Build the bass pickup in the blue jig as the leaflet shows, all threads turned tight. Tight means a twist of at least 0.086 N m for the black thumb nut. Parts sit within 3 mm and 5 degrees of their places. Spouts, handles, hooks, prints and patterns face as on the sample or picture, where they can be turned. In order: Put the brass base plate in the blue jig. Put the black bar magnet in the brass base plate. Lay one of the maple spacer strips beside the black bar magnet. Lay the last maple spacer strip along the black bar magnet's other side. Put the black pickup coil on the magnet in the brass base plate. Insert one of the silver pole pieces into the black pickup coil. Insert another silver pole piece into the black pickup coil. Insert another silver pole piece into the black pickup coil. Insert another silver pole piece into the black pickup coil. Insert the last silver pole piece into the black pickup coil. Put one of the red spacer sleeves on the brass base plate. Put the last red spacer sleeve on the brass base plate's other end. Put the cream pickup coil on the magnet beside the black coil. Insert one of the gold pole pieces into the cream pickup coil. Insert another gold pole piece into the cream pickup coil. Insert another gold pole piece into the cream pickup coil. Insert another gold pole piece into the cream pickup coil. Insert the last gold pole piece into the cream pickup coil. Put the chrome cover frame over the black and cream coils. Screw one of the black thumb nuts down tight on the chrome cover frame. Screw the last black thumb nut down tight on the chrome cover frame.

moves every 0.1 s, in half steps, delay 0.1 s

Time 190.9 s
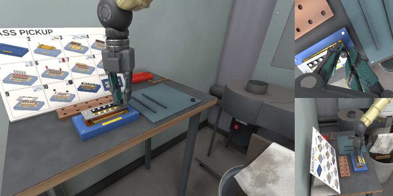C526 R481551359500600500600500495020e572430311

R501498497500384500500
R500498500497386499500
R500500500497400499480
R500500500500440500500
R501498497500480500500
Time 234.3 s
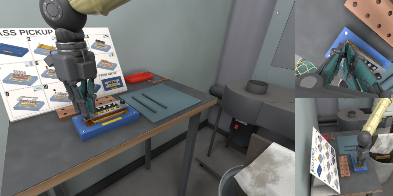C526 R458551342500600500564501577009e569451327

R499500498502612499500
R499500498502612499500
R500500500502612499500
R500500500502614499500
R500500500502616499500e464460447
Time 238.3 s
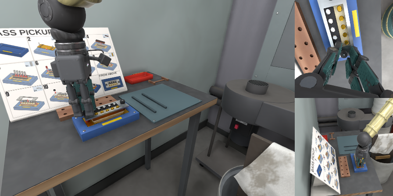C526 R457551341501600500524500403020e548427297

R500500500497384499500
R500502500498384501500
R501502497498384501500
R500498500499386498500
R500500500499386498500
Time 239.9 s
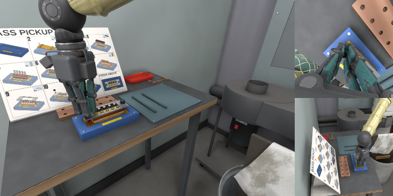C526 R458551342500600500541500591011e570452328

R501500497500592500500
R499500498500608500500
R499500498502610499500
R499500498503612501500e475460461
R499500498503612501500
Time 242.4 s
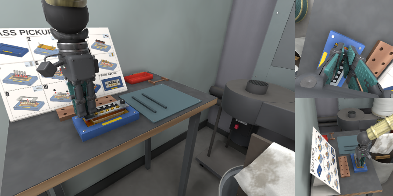C526 R458552342499600499439500580011e513429256

hold
R499502498
R499502498499468498500
R499500498499420498500
R501498502499390498500
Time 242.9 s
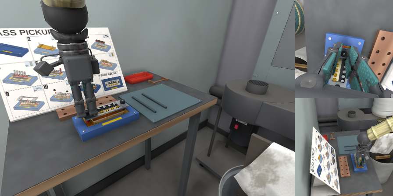C526 R458552342500600500446500584020e512430254

R500498500499382498500
R499498498500384500500
R499500498498384501500
R499500498497382499500
R499498498499384498500
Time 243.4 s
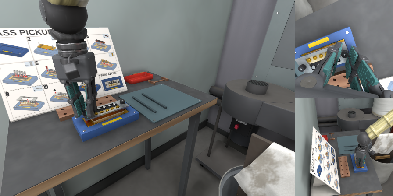C526 R458552342500600500400500491020e527424271

R499498498500384500500
R499498498500384500500
R499500498499384498500
R499502498499384498500
R499500498497384499500
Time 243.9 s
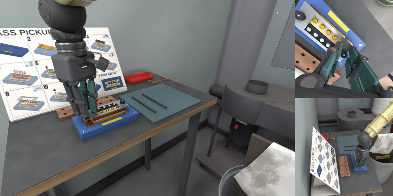C526 R457551342500600501465501406020e542425289

R501500497497384499500
R502500499497384499500
R499500498499382498500
R500500500500382500500
R502500499498384501500
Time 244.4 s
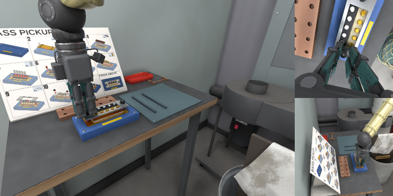C526 R457551342501600500569500427020e555433307

R502500499497386499500e539544558
R502500499499386498500
R500500500499388498500
R499500498497390499500
R499500498498390501500
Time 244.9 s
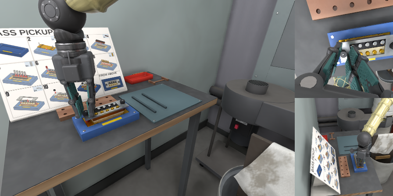C526 R458551342501600500596499528020e565444321

R500502500498390501500e523544535
R500500500499406498480
R500500500499448498500
hold
hold
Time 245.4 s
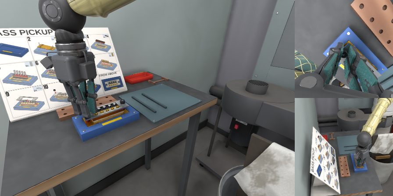C526 R458551342501600500542500591011e570453328

R502498499501514502500
R500498500501554502500
R500498500500592500500e486470478
R499498498502608499500
R501498497502612499500e477460465
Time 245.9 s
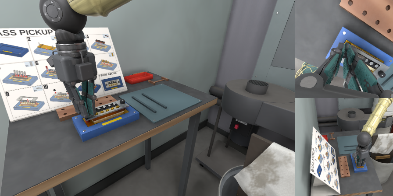C526 R458551342500600500572500569010e568450326

R501498497502612499500
R500498500502612499500
R499498498503614501500
R499498498504616500500e465458449
R499498498502616499500
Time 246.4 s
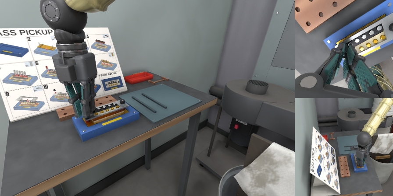C526 R458551342499600499595500470010e561438315

R500498500502616499500
R500498500502618499500
R500498500502618499500
R500498500502616499500
R500498500502614499500
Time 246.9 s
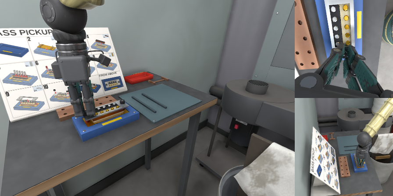C526 R457551341499600499514499401010e550428299

R500498500503598498500
R501498502503578498500
R501498502502566499500
R501498502502564499500
R501498502502562499500
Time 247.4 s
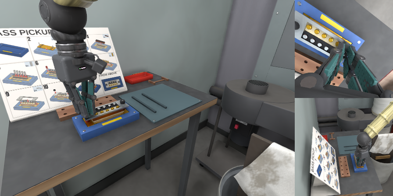C526 R457552342500600499434500425010e538424284

R501498502502562499500
R501498502503564501500
R501498502503564501500
R502498503502564499500
R502498503502562499500
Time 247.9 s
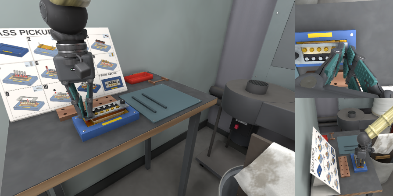C526 R457552342500600500403499477009e529424274

R500500500500484500500
hold
hold
R500500500500498500500
hold
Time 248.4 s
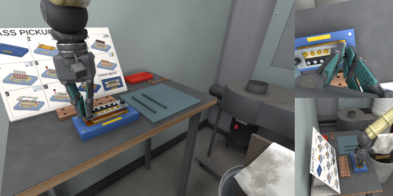C526 R457552342500600499402499482009e528424273

R500500500500504500500
R500500500500518500500
R500500500500528500500
R500500500500518500500
hold
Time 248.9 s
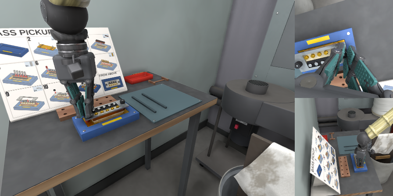C526 R457552342499600499400499493009e527424272

hold
R500500500500502500511
hold
hold
hold
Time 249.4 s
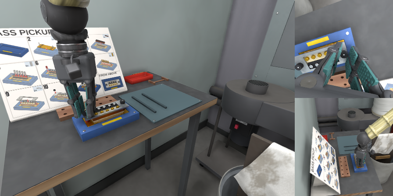C526 R457552342499600499400499496020e527424271

R500494500
R500482500
R502464499
R503440498
R507424503500500500540
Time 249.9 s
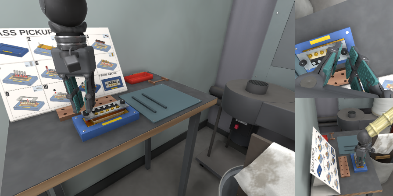C526 R458546342499600499400499496020e528423270

R514418510500500500540
R525426517500500500540
R543452530500500500540
R550482537500500500540
R538504530500500500531
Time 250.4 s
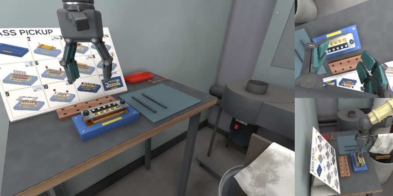C526 R465529347499600500400499496078e537415267

R522512517
R509508506
hold
hold
hold
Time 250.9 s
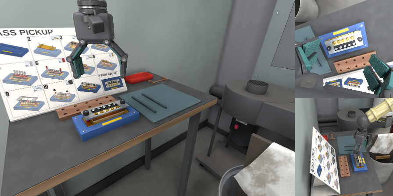C526 R469531350499600499400499496106e540415270

hold
hold
hold
hold
hold
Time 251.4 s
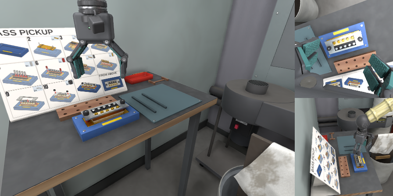C526 R469531350499600500400499496106e540415270

done
